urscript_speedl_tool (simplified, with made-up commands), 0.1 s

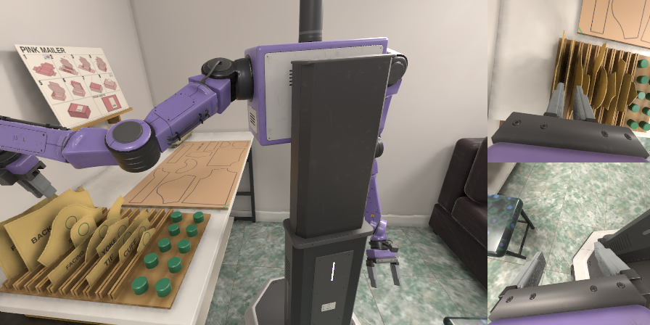R 490 820 622, -2 75 -66, -96 -19 -19, 94. L -562 294 544, 5 94 33, 99 -1 -14, 21. Base. Camera 1286, -3 41 91, 100 7 0

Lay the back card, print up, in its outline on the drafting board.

right: speedl(in_tool([0.000, 0.000, 0.000, 0.00, 0.00, 0.00]), a=5)
right: rq_move(0)
left: speedl(in_tool([-0.034, -0.003, 0.096, 0.00, 0.00, 0.00]), a=5)
left: rq_move(198)
set_base([0.000, 0.000, 0.00])
